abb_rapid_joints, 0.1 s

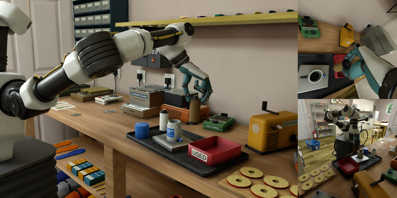R joints 13 118 82 -89 72 -133, 445 -563 1101, 0 1 -100, 61 -79 -1, 30, tips 16 26 123, 24 71 125, 6 70 125, -10 43 56, -22 42 51. Torso joints 229. Base. Camera -410 -965 1307, 80 56 -22, 58 -82 1
MoveAbsJ [12.7,117.7,81.6,-89.4,72.2,-132.8], vmax, fine, tool0;
g_MoveTo 29.5;
Set_thumb [15.6,25.9,123.5];
Set_index [23.8,70.5,125.1];
Set_middle [6.1,70.2,124.9];
Set_ring [-9.9,43.2,56.2];
Set_little [-21.8,41.7,50.6];
Set_torso [229.3];
Set_base [0.0,0.0,0.0];

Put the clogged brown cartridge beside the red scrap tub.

MoveAbsJ [10.4,116.1,75.0,-92.6,72.9,-131.6], vmax, fine, tool0;
g_MoveTo 14.8;
Set_thumb [19.9,62.1,108.1];
Set_index [20.7,50.5,119.1];
Set_middle [6.1,51.2,116.9];
Set_ring [-10.3,42.6,56.1];
Set_little [-21.2,40.9,51.1];
Set_base [0.1,0.1,0.0];
